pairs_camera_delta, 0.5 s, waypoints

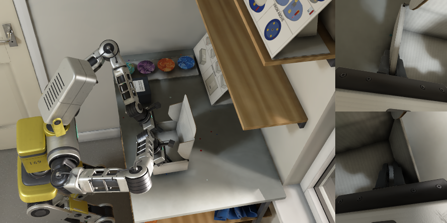R 10 236 1854, 50 60 63, 11 68 -73, 11. L -37 82 1973, 54 44 72, 19 76 -62, 9. Base. Camera 2433, 4 -61 -79

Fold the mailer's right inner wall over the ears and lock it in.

R: position x=+7 y=+10 z=-6 rotation rx=-1.4 ry=+1.8 rz=-0.2 grip=+3 | L: position x=-4 y=+0 z=+19 rotation rx=+1.3 ry=-0.6 rz=+0.0 grip=-3 | base forward=+0 left=+0 turn_left=+0.0
